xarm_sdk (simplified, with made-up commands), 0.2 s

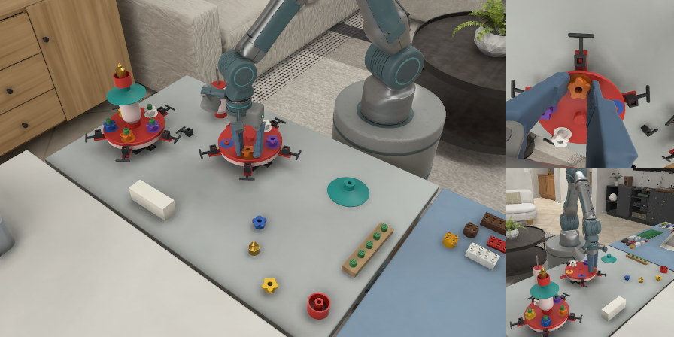R 495 -201 827, 0 0 -100, 38 -93 0, 34. Base. Camera 1216 465 1640, -56 -49 -67, -64 77 -3
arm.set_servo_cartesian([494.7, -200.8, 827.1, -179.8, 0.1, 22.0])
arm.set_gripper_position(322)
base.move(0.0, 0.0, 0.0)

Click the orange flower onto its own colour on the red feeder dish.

arm.set_servo_cartesian([495.2, -201.1, 826.2, -180.2, 0.1, 22.0])
arm.set_gripper_position(427)
base.move(0.1, 0.1, 0.0)
